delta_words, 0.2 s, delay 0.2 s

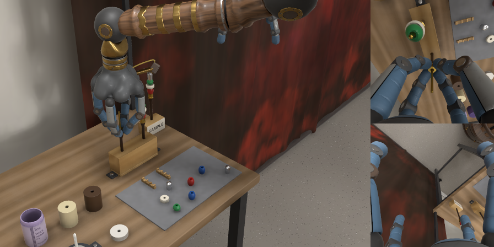R 186 574 1402, 0 100 0, -73 0 -68, 195, tips 0 -110 179, 109 0 179, 0 109 179, -109 0 179. L -166 718 1076, 0 100 0, 98 0 -21, 12, tips 0 15 179, 16 0 179, 0 -16 179, -16 0 179. Camera 852, 0 55 84, 100 0 0

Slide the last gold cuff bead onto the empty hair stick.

R right 0 tipaway 0 L right 0 open 5t500503500i502500500m500497501r498500500
